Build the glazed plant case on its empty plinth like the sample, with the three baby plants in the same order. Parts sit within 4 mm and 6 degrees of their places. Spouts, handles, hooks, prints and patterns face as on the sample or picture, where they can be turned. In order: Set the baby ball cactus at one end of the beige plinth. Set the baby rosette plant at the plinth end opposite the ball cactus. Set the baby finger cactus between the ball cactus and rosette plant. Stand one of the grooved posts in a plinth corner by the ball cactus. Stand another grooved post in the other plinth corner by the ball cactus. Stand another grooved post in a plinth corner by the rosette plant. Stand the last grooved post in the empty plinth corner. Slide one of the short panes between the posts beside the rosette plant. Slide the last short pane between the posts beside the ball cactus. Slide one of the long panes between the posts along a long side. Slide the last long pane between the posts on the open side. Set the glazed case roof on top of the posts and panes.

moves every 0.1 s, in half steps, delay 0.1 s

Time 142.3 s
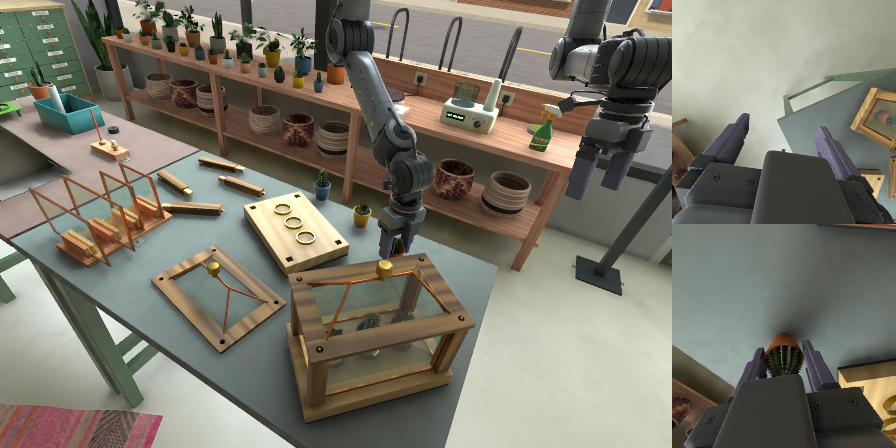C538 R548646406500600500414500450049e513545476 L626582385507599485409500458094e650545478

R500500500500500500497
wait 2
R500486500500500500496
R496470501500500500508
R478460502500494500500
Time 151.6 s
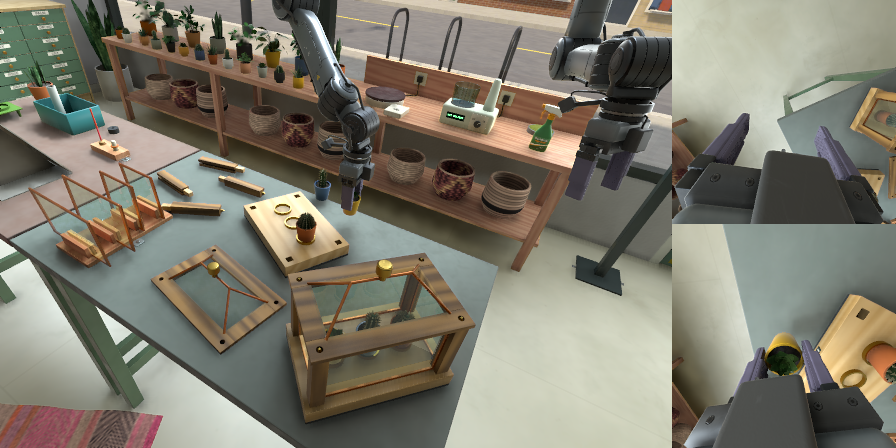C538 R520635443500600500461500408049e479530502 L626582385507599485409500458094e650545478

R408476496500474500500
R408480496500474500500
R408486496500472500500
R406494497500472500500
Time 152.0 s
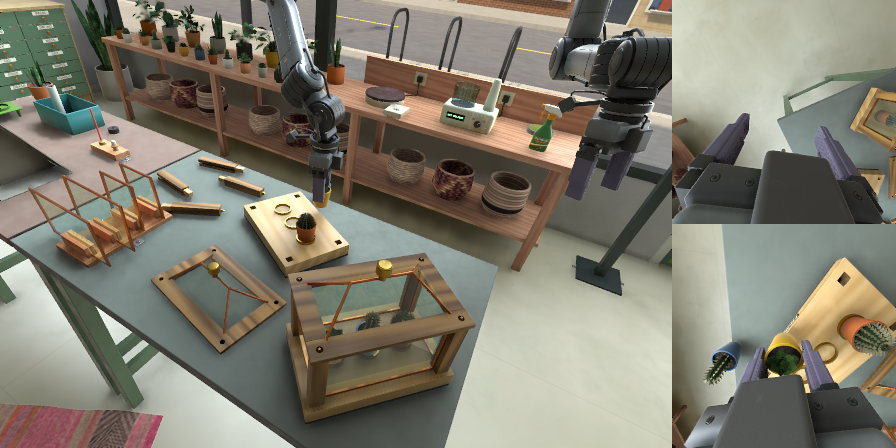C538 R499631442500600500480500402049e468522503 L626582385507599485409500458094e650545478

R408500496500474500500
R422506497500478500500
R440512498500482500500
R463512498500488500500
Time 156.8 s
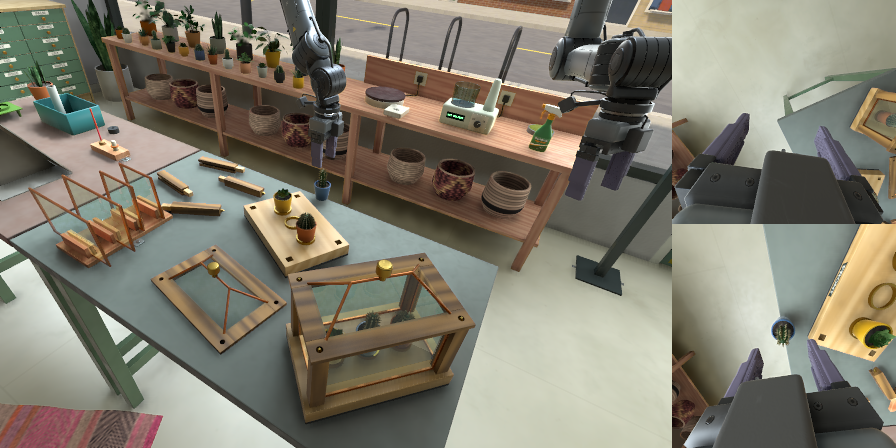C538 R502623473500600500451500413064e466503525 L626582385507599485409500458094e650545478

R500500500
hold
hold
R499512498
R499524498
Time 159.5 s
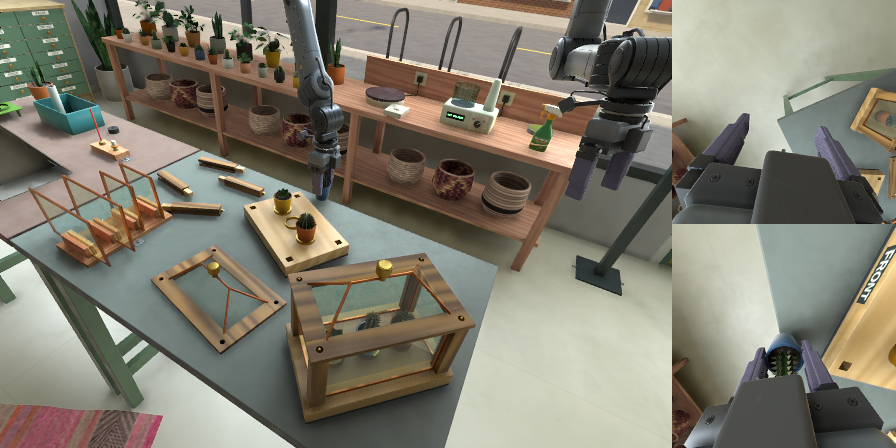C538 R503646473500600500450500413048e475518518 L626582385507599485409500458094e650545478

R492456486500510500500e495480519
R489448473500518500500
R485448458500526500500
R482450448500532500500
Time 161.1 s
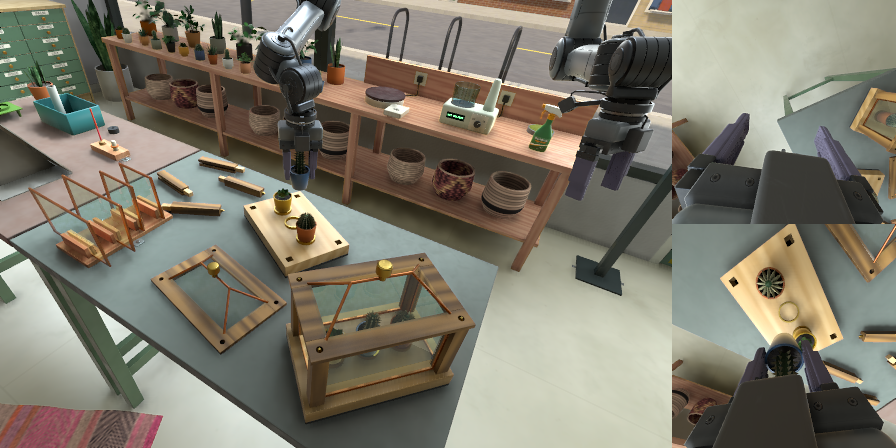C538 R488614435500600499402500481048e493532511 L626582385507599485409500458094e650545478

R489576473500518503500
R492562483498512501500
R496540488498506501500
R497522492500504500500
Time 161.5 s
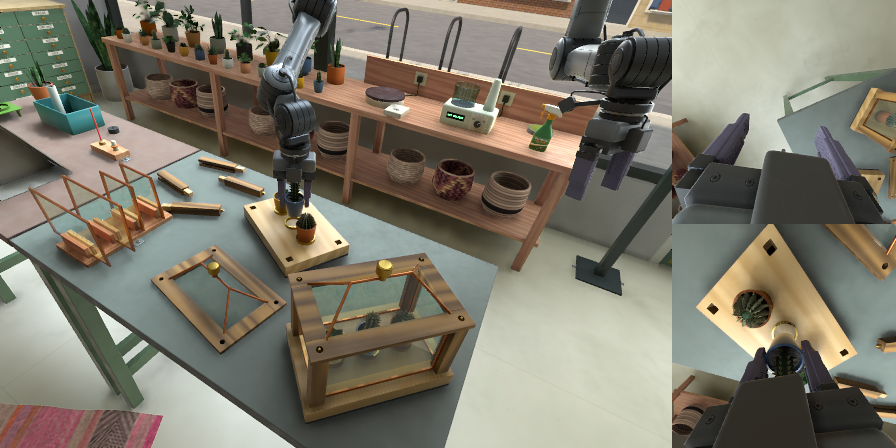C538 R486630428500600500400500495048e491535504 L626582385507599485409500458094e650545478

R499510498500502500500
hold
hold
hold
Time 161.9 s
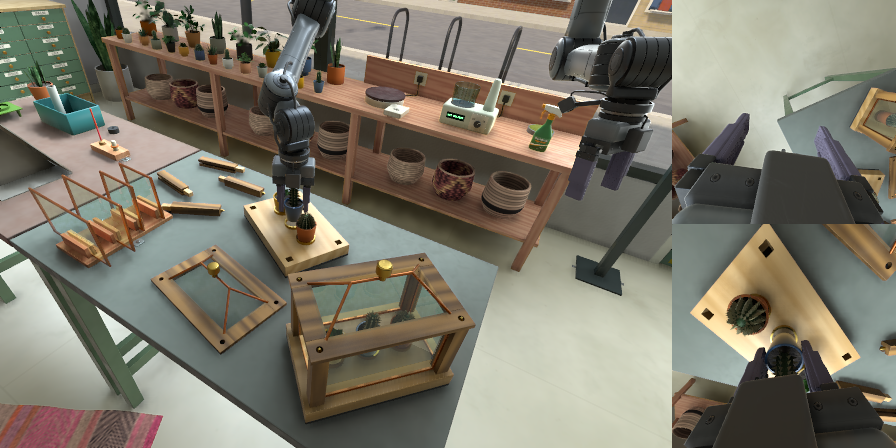C538 R485633427500600500400500497048e490535502 L626582385507599485409500458094e650545478

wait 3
R499506498498500501500
R500512497497500500500
R500514500497500500500
R500512500
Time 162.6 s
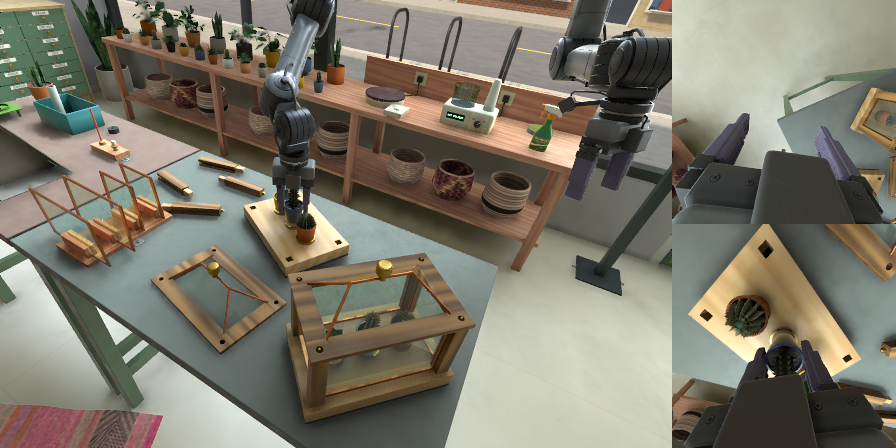C538 R485634427500600499400500497048e489535502 L626582385507599485409500458094e650545478

R500510500
R500508497
R499508498
R500506500
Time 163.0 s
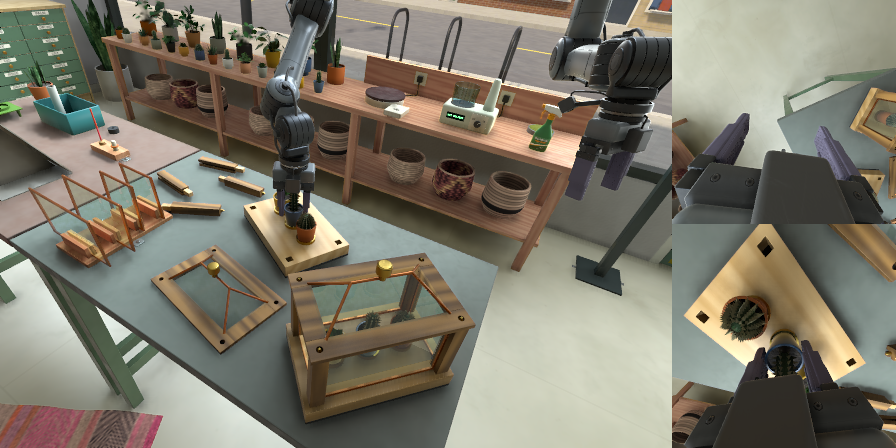C538 R485637427500600498400500497048e489535502 L626582385507599485409500458094e650545478

hold
hold
R500502500500500500516
hold
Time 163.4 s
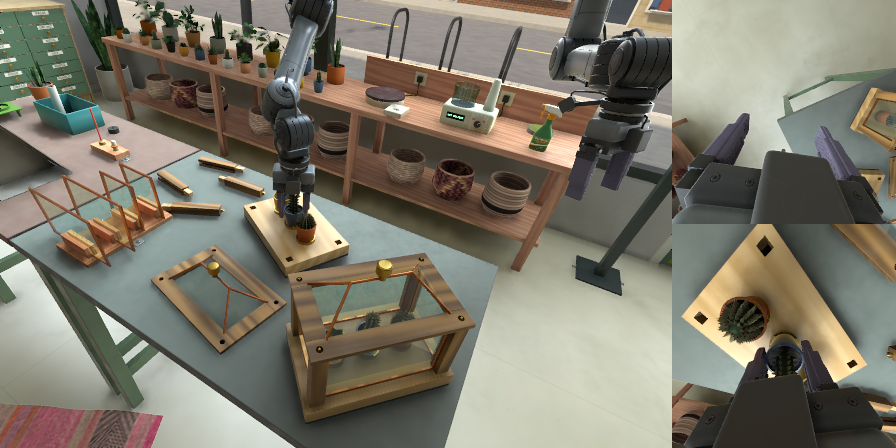C538 R485637427500600498400500497048e489535501 L626582385507599485409500458094e650545478

hold
hold
hold
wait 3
R500486500
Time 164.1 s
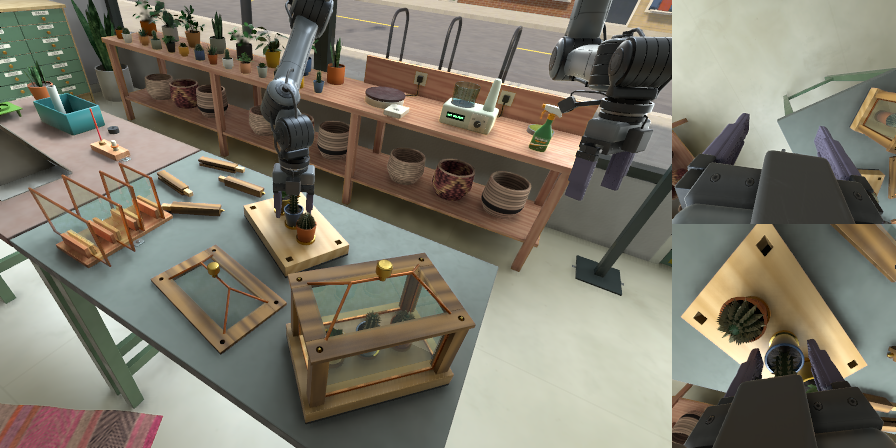C538 R485638427500600498400500497064e489535501 L626582385507599485409500458094e650545478

R500472500
R500458500
R500446500
R501436502
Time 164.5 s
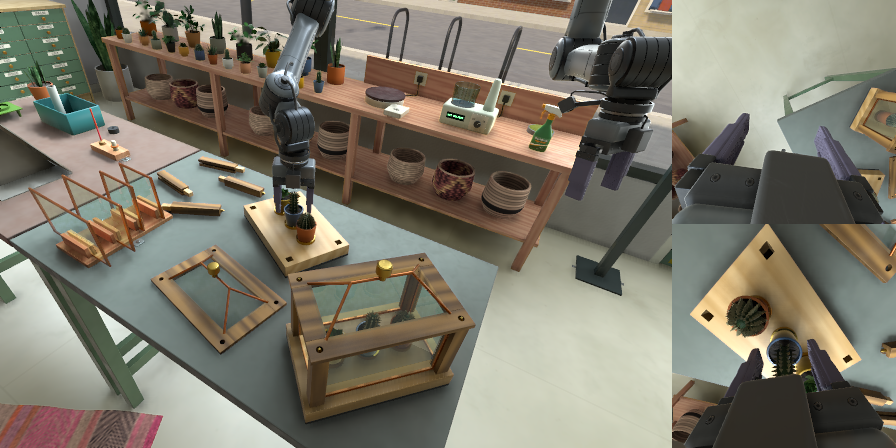C538 R485632427500600498400500497064e490535503 L626582385507599485409500458094e650545478

R502430499502500499497
R500438500
R500450500
R500466500
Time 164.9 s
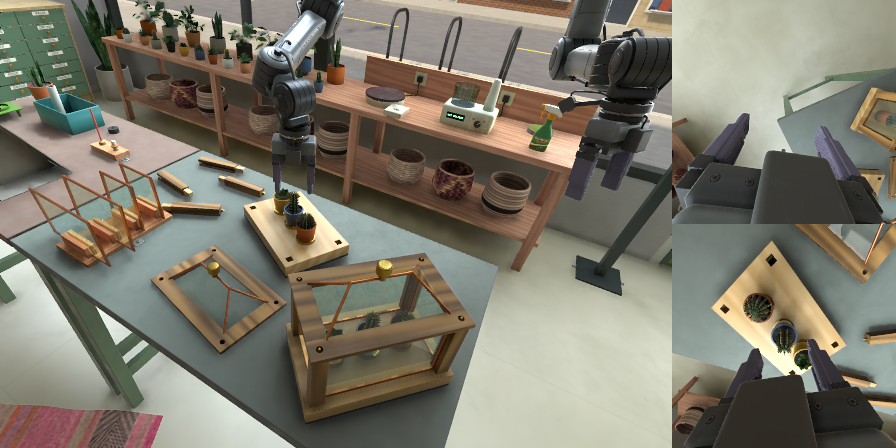C538 R485618427500600498400500497064e496536505 L626582385507599485409500458094e650545478

R500482500500500500500
R500492500500500500497
hold
R499500498500500500497
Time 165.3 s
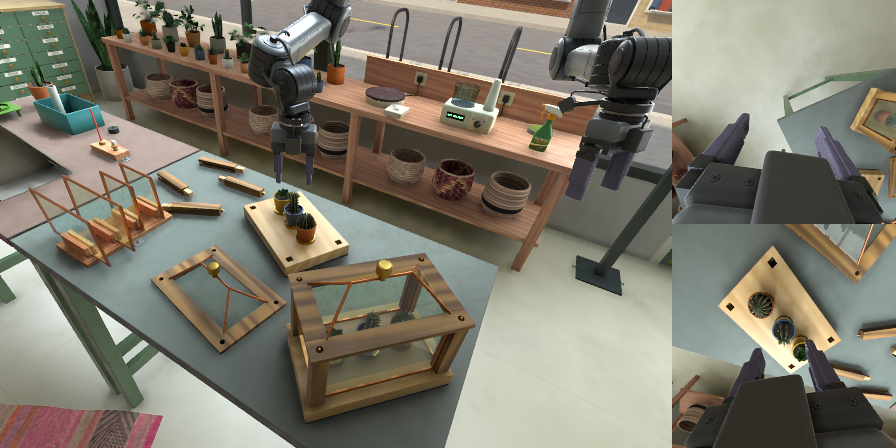C538 R485612427500600498400500497058e500538503 L626582385507599485409500458094e650545478

hold
R500500500500500500497
hold
R500500500500500500497
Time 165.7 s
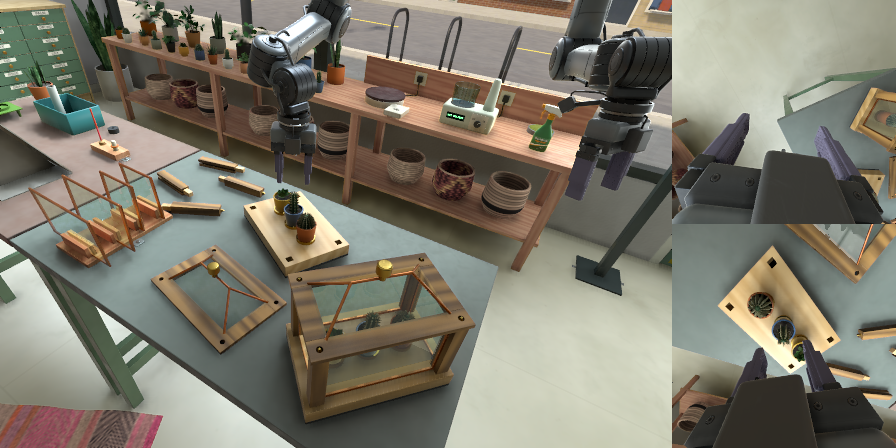C538 R485612427500600498400500497052e500538503 L626582385507599485409500458094e650545478

hold
R500500500500500500497
B500499501
R500500500500500500497 B500492509
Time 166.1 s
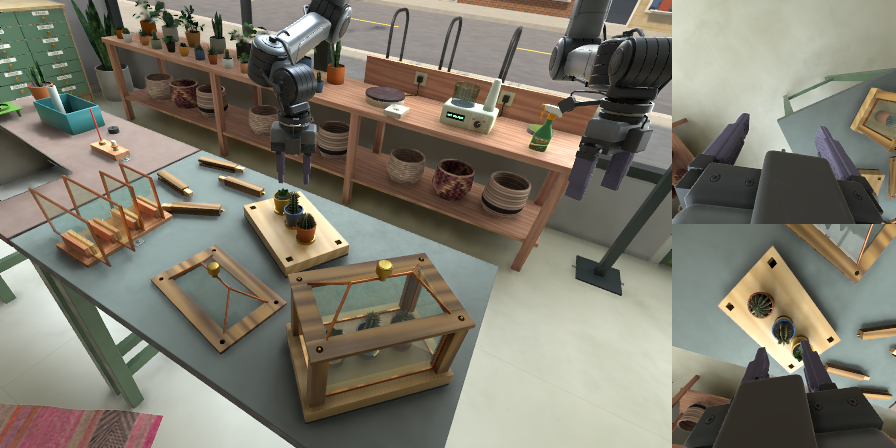C538 R485612427500600498400500497046e500538503 L626582385507599485409500458094e650545478

R500500500 B501478524
B503462540
B504451552
B505445559
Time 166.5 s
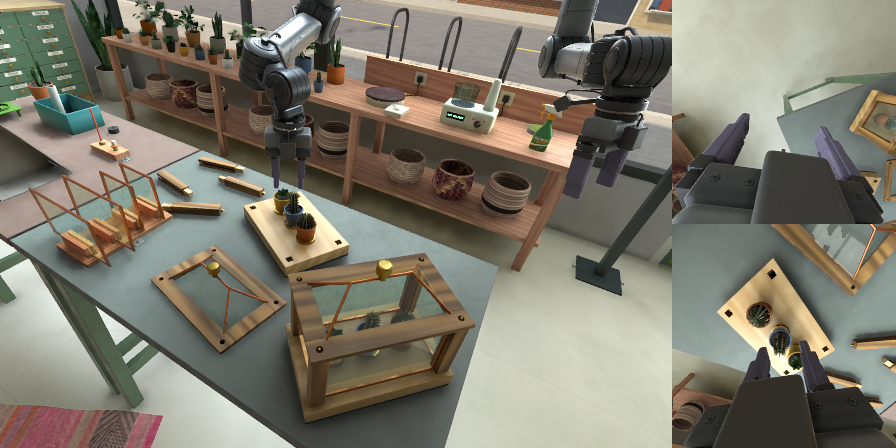C538 R481613420500600498400500490043e490538497 L625582388508599486412500452094e642545482

B505445560
B505450555
B504460544
B502473529
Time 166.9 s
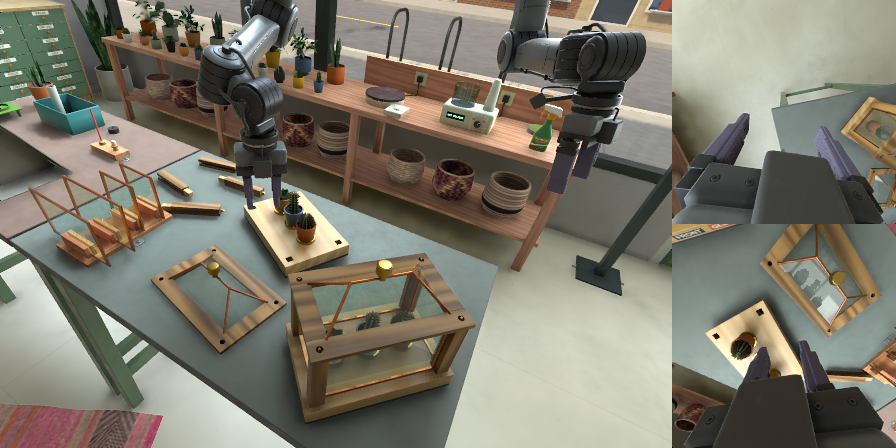C538 R471612399500600498404500473043e467538476 L618582392510599487422500437094e618545488

B501488513
hold
hold
hold
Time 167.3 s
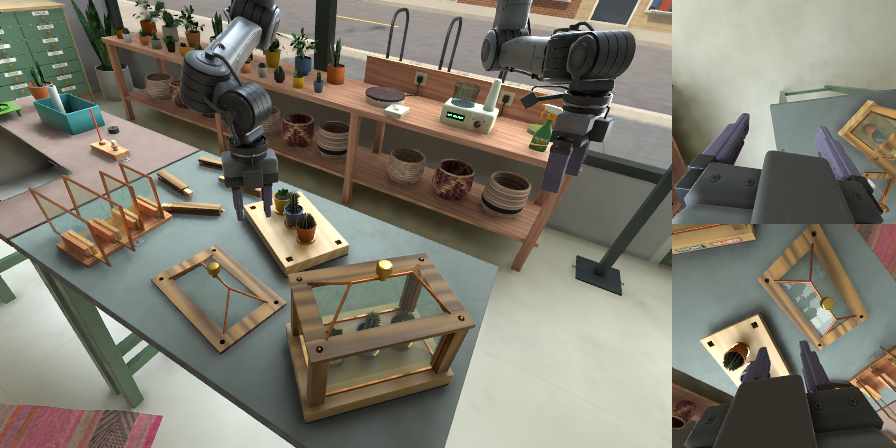C538 R469612391500600498405500467043e460538468 L615582393511599488426500433094e611545489

hold
hold
hold
R493498508503496500500
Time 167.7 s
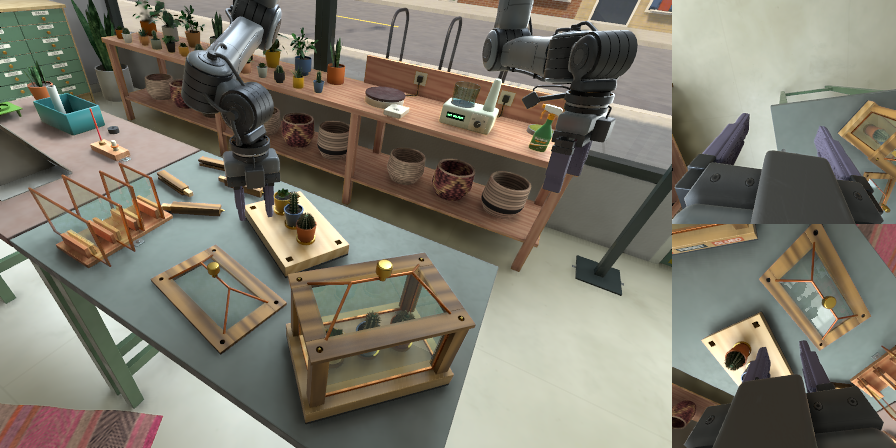C538 R469612392501600498405500468043e461538469 L616582393511599488426500433094e612545489

R488498517504490502500
R481502528508482504500
R474508538512476506500
R467514543513472507500
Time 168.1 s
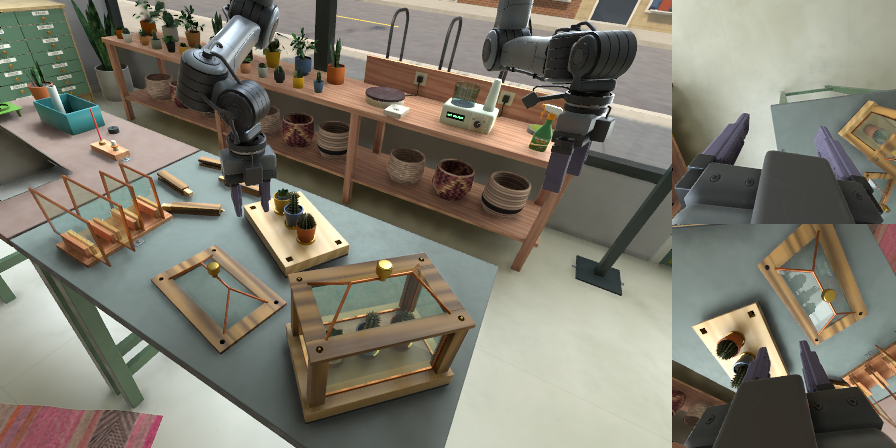C538 R466613397498600503409500458043e459537469 L616582393511599488426500433094e611545489

R465518550515470509500
R462520552515468509500
R461522551515468509500
R461524551513468510500
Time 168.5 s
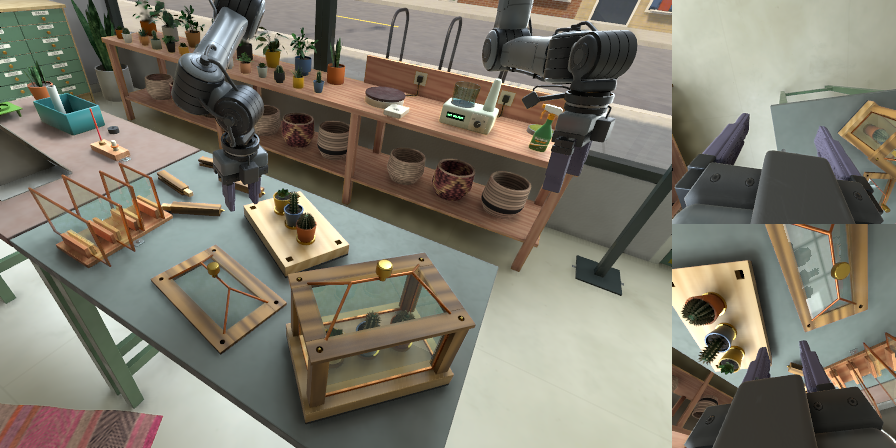C538 R458617407490599512421500438043e451533471 L616582393511599488426500433094e611545489

R462524549511468511500
R462524549510468513500
R461526548510468513500
R461526548511468514500
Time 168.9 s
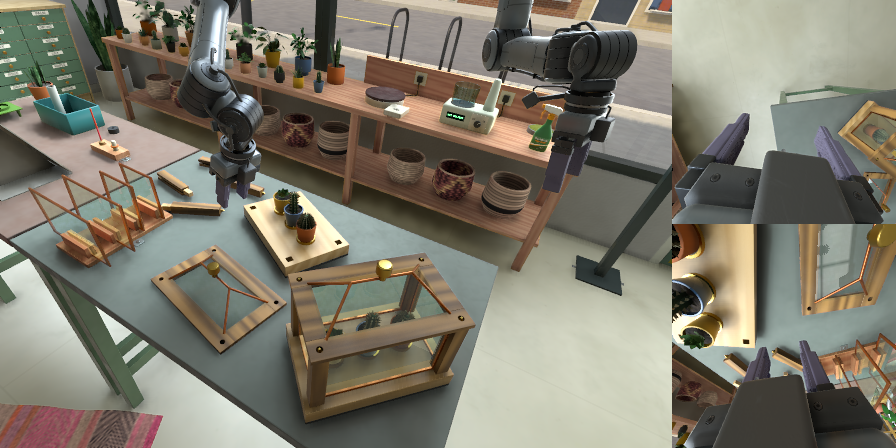C538 R450622418478596517439500421043e439525473 L616582393511599488426500433094e611545489

R460526546508468514500
R463528547507468515500
R461528548507468515500
R462530545507468515500
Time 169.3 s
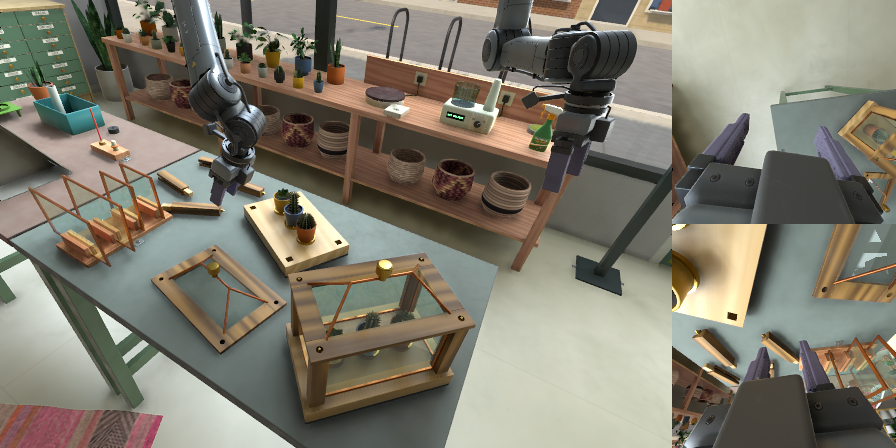C538 R441628429462591516461500408043e425515467 L616582393511599488426500433094e611545489

R462530545504468515500
R462532545502468516500
R462534545502470516500
R468532537503474513500
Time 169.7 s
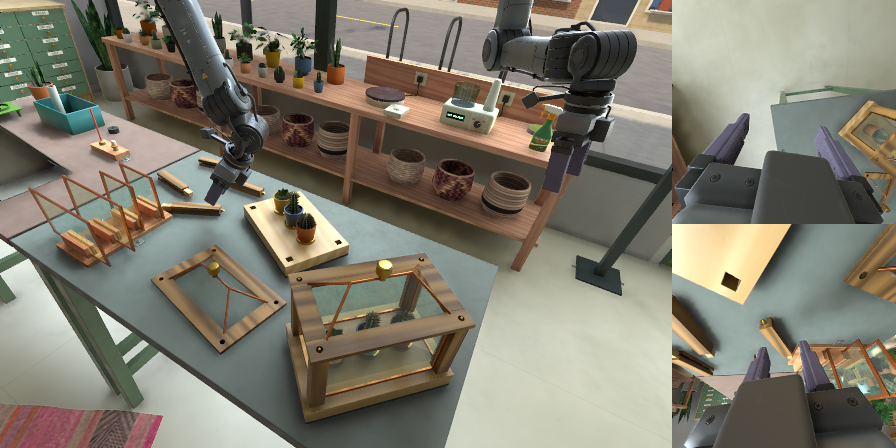C538 R432635439448585508484500401043e419511454 L616582393511599488426500433094e612545489

R475528530501478512500
R485522519501486507500
R493514513500492503500
hold
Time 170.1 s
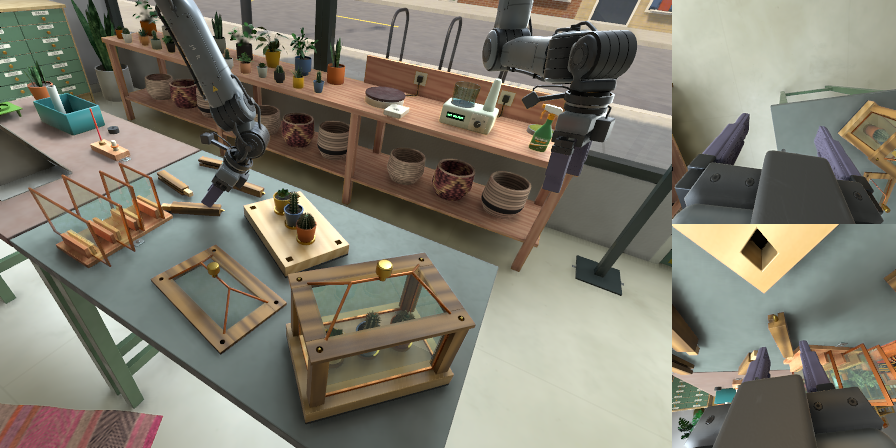C538 R428641444442581501498500400043e421514447 L616582393511599488426500433094e612545489

R498502501
R502500499500500500500
hold
hold
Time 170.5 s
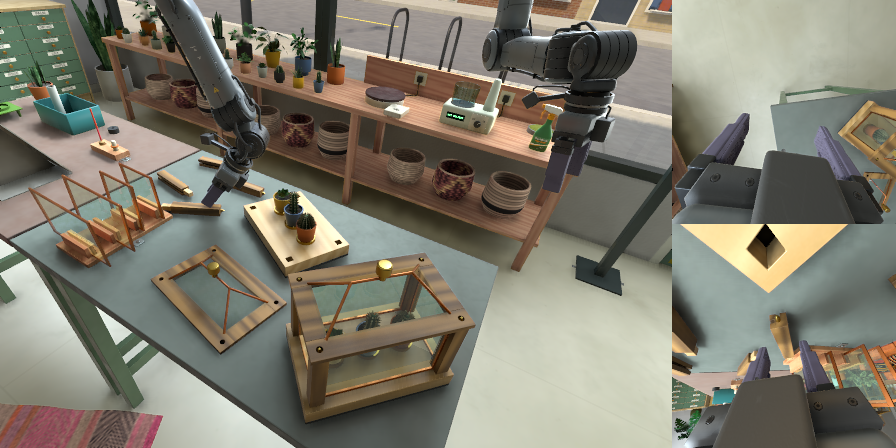C538 R427641445442581500499500400043e421515446 L616582393511599488426500433094e612545489

hold
R500510500
R500522500501500502500
R500532500
R501536502500500500460
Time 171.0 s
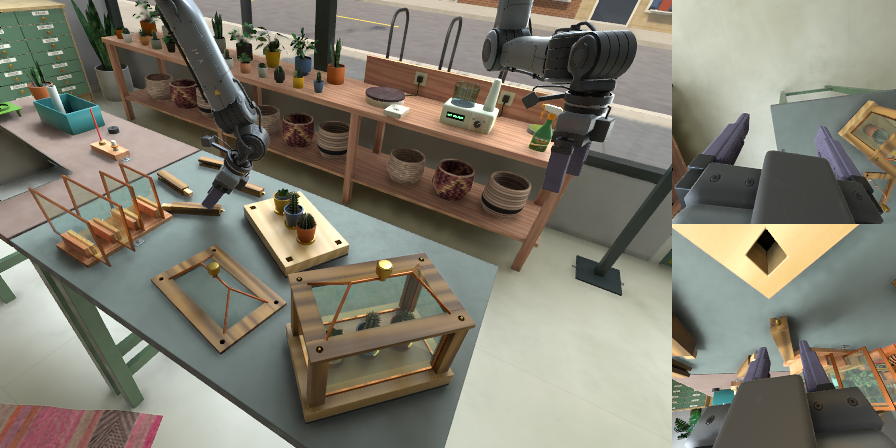C538 R427644445441581501499500400043e423517447 L616582393511599488426500433094e611545489

R500528500500500500460
R501516502500500500460
R500506500
R500502500500500500465
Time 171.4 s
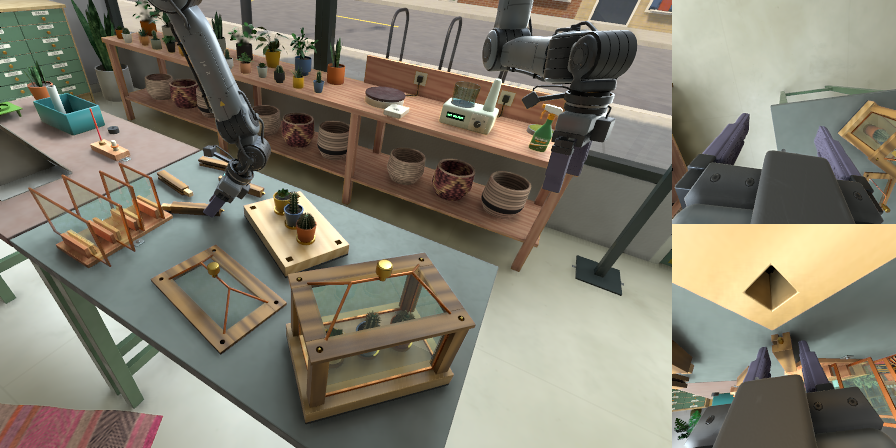C538 R427650445441581501499500400035e427521447 L616582393511599488426500433094e612545489

hold
hold
hold
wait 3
R500484500
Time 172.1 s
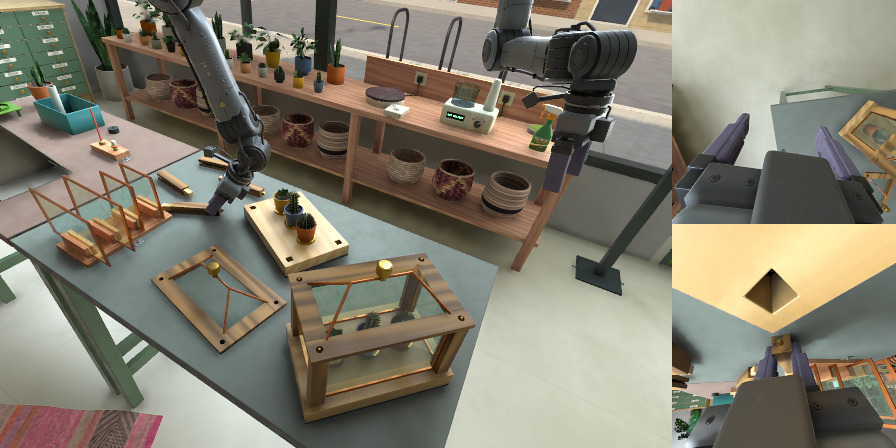C538 R427650445441581501499500400023e427521447 L616582393511599488426500433094e611545489

R502464499
R502442496500498497500
R507426492501498494500
R510410487500496490500
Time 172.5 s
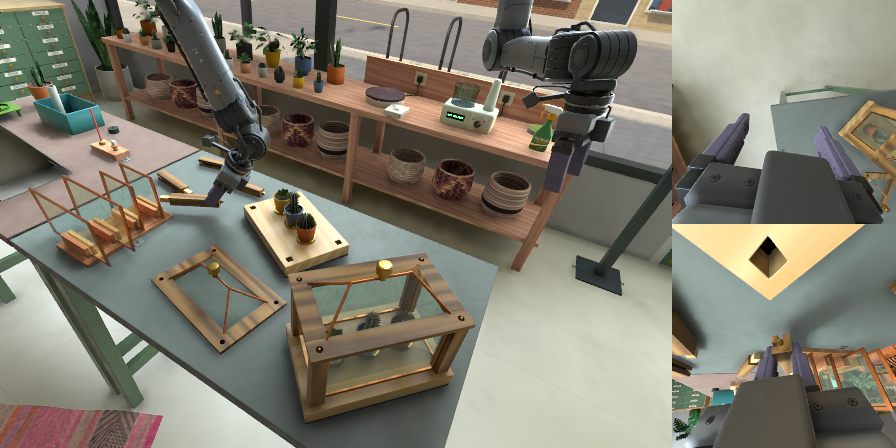C538 R428640445442582500500500400023e422516447 L616582393511599488426500433094e611545489

R515400483500496487500
R517396482500496487500
R520400480501494484500
R528412474501492479500
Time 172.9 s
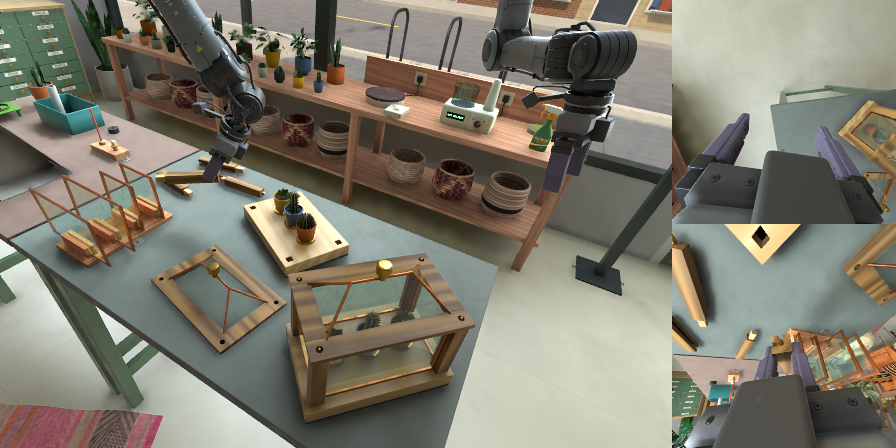C538 R432619441451587499503500400023e410497442 L616582393511599488426500433094e611545489

R537430466502490473500e484420424
R543462461504488469500e497438421
R546490462504488466500
R548502460506488465500
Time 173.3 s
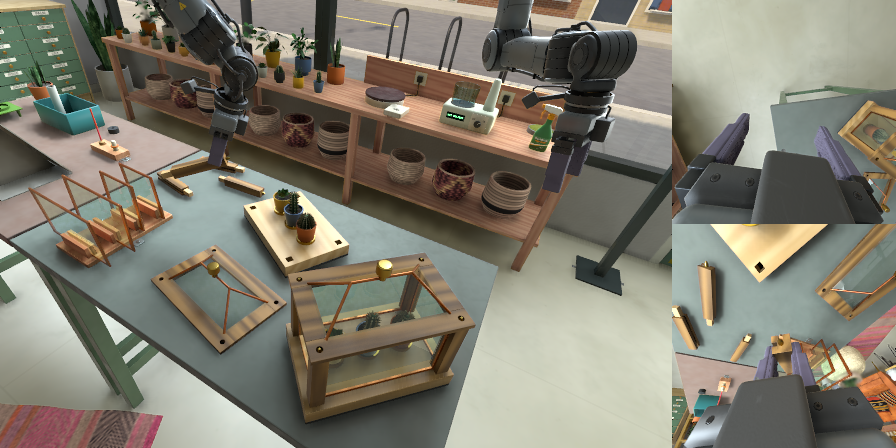C538 R440606433470595497512500401023e406480427 L616582393511599488426500433094e611545489

R548504460506488465500
R545504457506488465500
R547504459506488465500
R548502460509488465500
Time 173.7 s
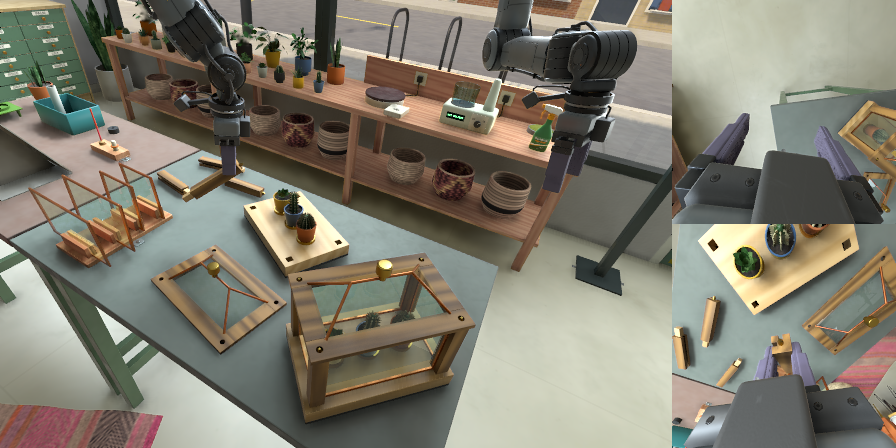C538 R450607424497600500521500402023e407475420 L616582393511599488426500433094e612545489

R546502462510488467500
R546500462510488467500
R546500462510488467500
R545500463511488466500
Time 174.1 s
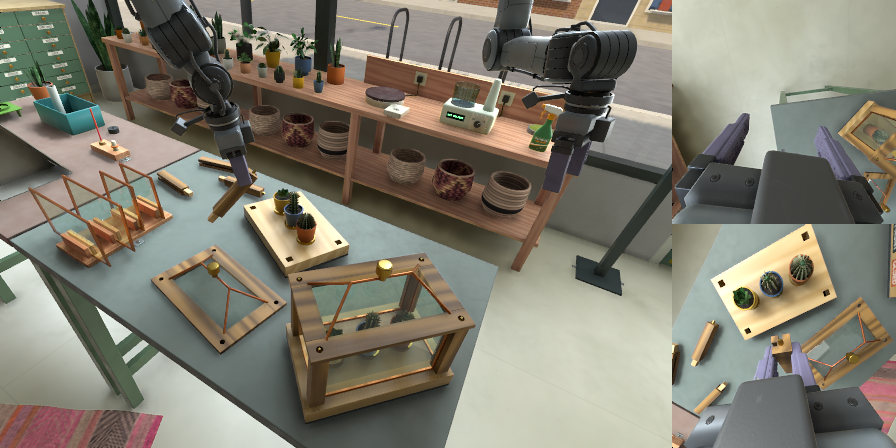C538 R459608417519598506529500404023e407474417 L616582393511599488426500433094e612545489

R545500463511488466500
R545500463513488467500
R546500464514488469500
R545498463514488469500
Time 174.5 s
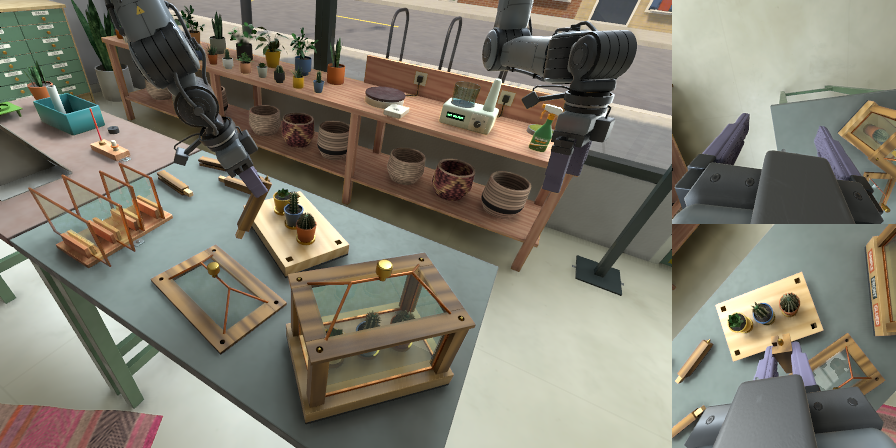C538 R470608407545587519539500408023e408481420 L616582393511599488426500433094e612545489

R543498464515488468500
R543502464517488469500
R544504466515488471500
R538508471513490475500
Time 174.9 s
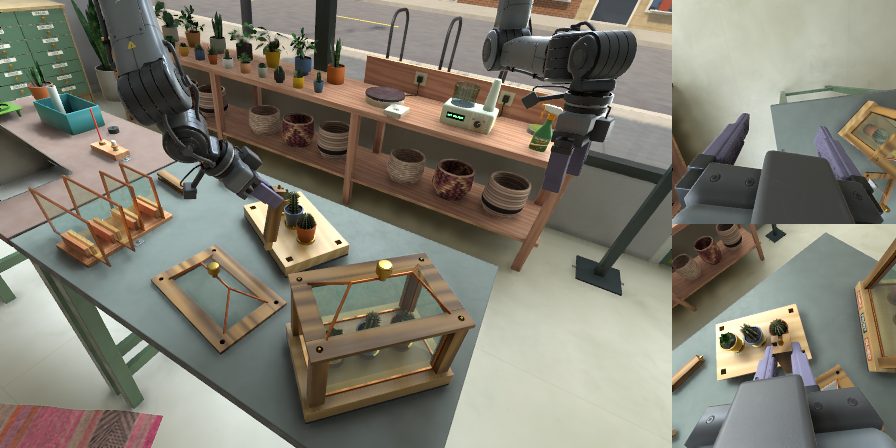C538 R479608400560574531546500411023e414497419 L616582393511599488426500433094e612545489

R526510478512492480500
R516510485509494488500
R510506490505496494500
R505502496
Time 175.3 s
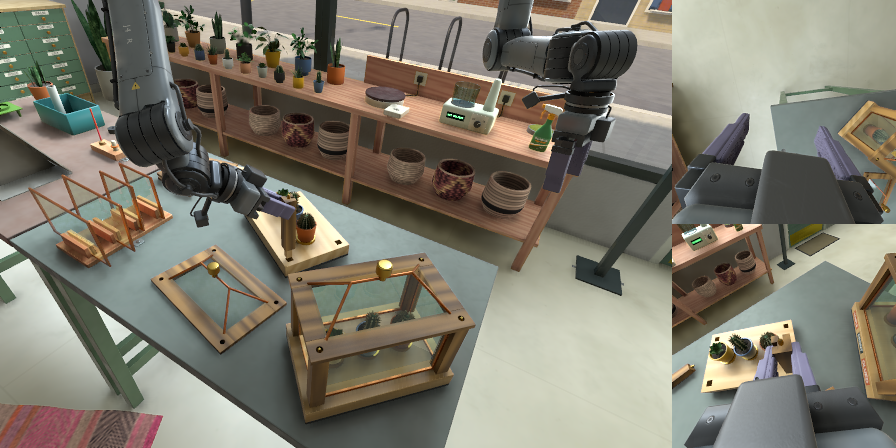C538 R485610395569560542552500414023e425509412 L616582393511599488426500433094e612545489

hold
hold
hold
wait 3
R500504500
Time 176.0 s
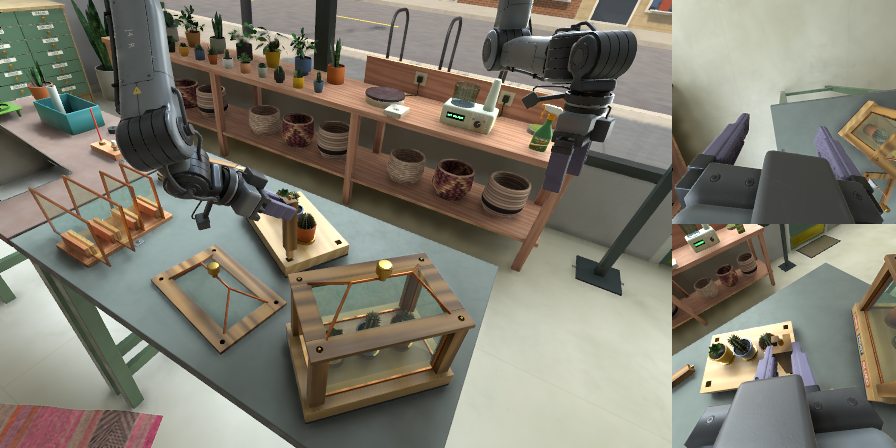C538 R486610395569559542552501415023e427510411 L616582393511599488426500433094e611545489

R500508500
R500508500
R500508500
R500510500498502501500
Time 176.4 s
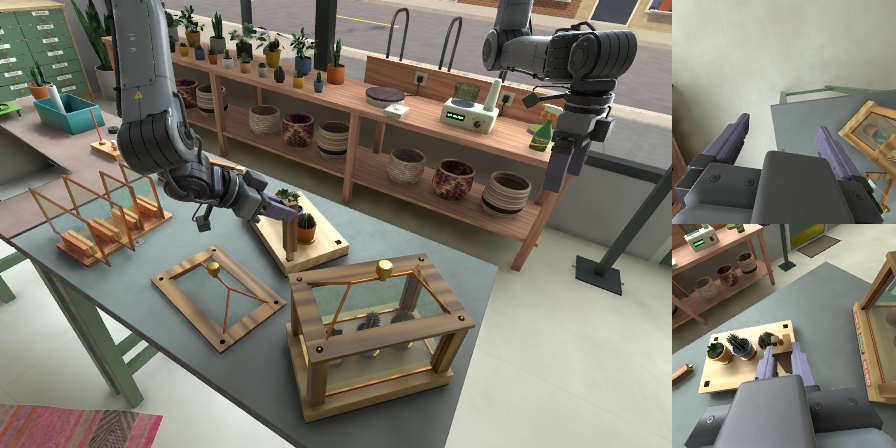C538 R486611395569559542552501415023e428511410 L616582393511599488426500433094e611545489

R500514500
R500516503500500503500
R501520504
R499522506498500504500
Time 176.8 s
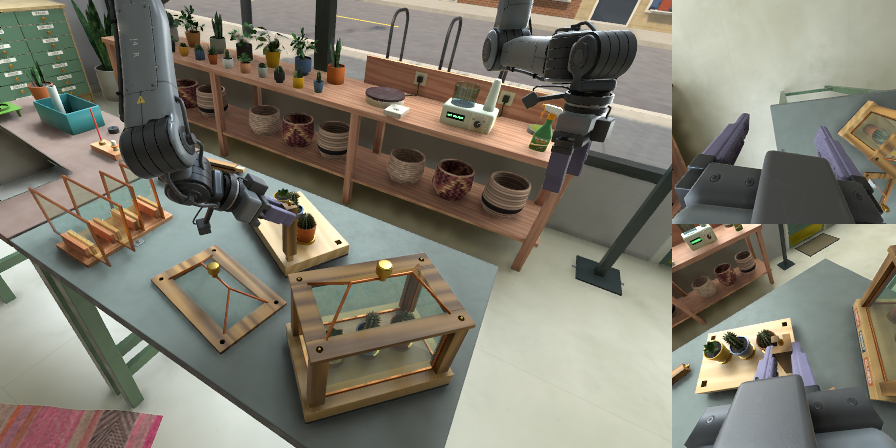C538 R486614394569560542552501414023e429512410 L616582393511599488426500433094e611544489

R499522506
R499524506
R498526504
R498526504
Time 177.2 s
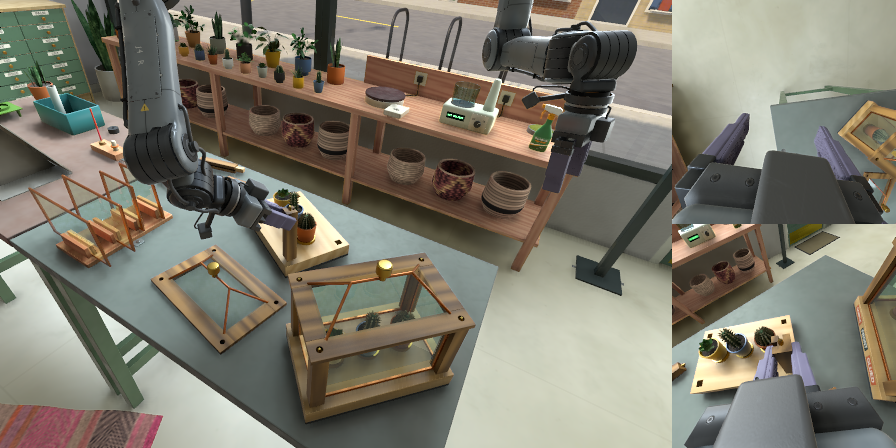C538 R486617395569560541551500414023e431514410 L616582393511599488426500433094e612544489

R498524504
R499520506
R501522507498498507500
hold
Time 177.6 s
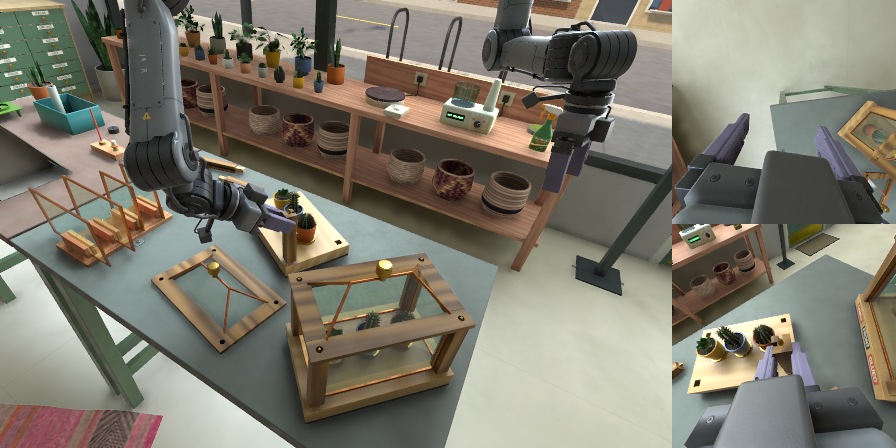C538 R486618394569559542551500414023e433515409 L616582393511599488426500433094e612544489

hold
hold
R501514504498500504500
R500506500500500503521
R502504499501500502500
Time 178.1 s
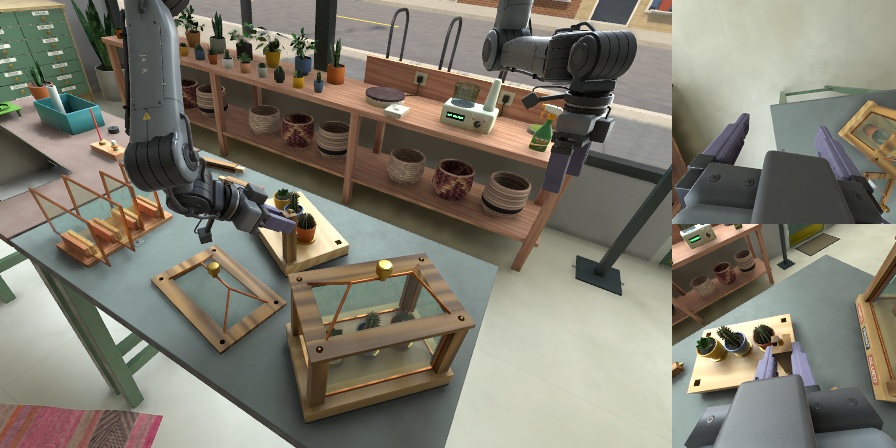C538 R486618394569559542552500414023e433515408 L616583393511599488426500433094e611545489

hold
R501504502498500501500
hold
hold
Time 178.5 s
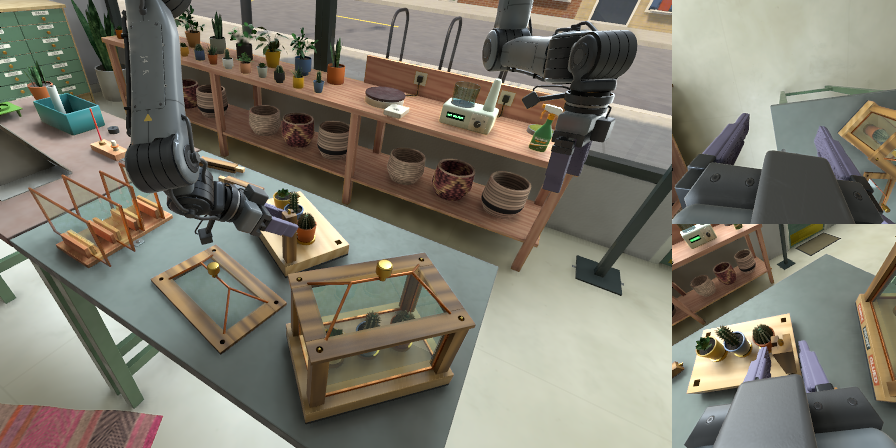C538 R486619394569559542552500414042e434516408 L616582393511599488426500433094e611545489

hold
hold
hold
R489492493
R476480486
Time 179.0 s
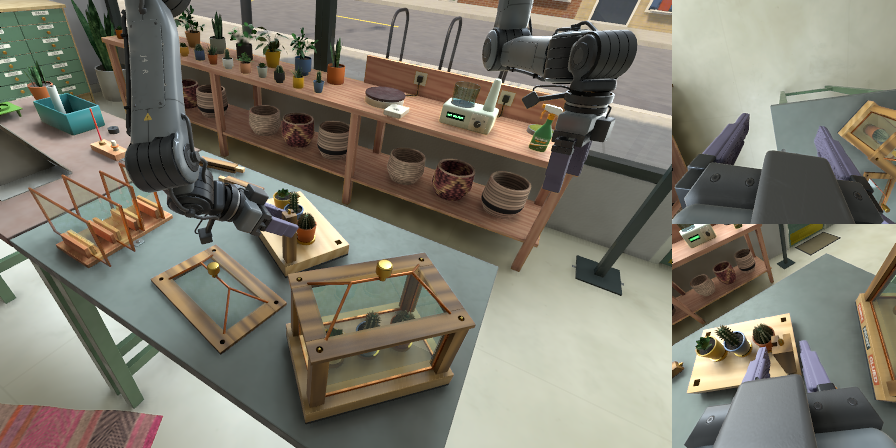C538 R486619394569559542552500414044e434515408 L616582393511599488426500433094e611545489

R464468483498502504500
R457462490496504508500
R461470512492510516500
R475478532487516523500
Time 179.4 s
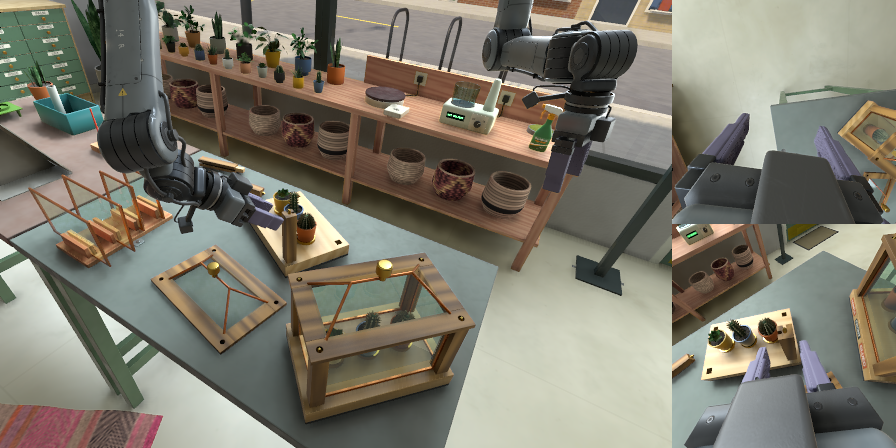C538 R478612392567564539549501413044e427509410 L616582393511599488426500433094e611545489

R484486545485516527500
R489492544486516528500
R490500543486518528500
R489508544486518528500e474448512
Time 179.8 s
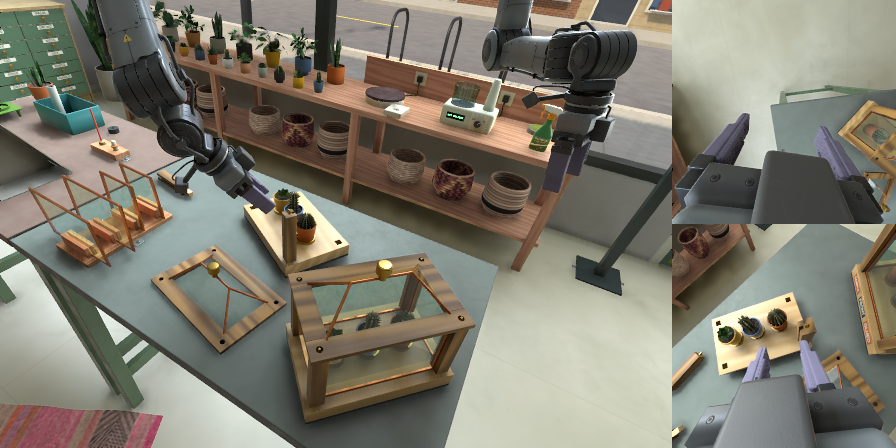C538 R474609401555580524538501408044e412494421 L616582393511599488426500433094e611545489

R486514547489518529500
R486516547489518529500
R484516548492516529500
R484516548493516531500
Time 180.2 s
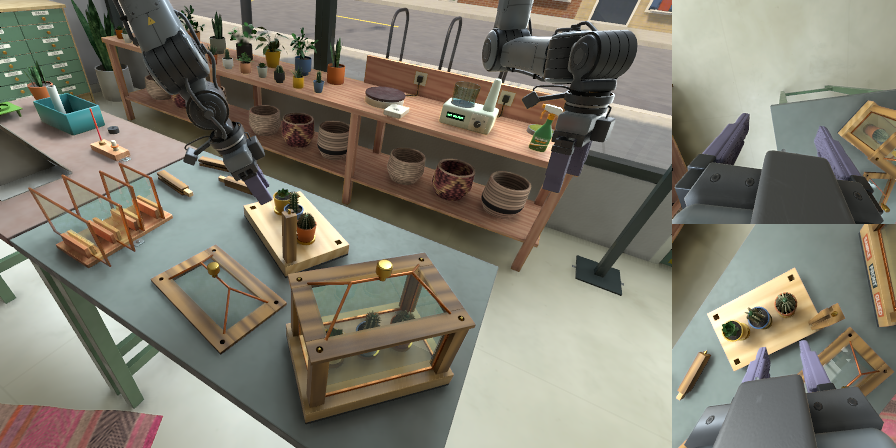C538 R471612411539592510525500403044e408485424 L616582393511599488426500433094e611545489

R484516545493516531500
R484518548493516531500
R482516549493516531500
R482514549496516531500
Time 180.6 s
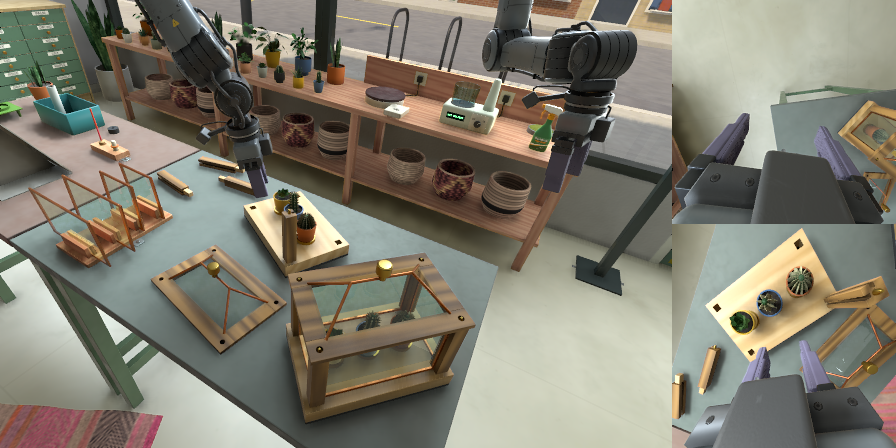C538 R467616422517599502513500401044e408487429 L616582393511599488426500433094e611545489

R482514549499518531500
R482516549499518531500
R484518551499516531500
R484518551500516533500
